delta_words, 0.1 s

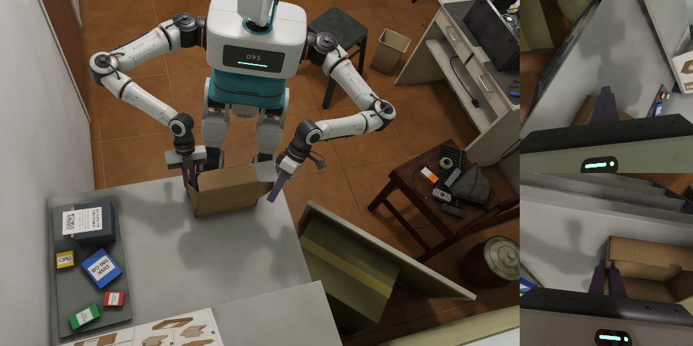R -85 1268 620, 13 87 -48, 96 0 26, 9. L 182 1180 574, -32 82 -47, -40 -56 -72, 0. Base. Camera 2144, 11 87 49, 99 -12 0

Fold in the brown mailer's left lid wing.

R right 0 tipaway 0 close 9 L left 8 down 1 away 28 tipaway 0
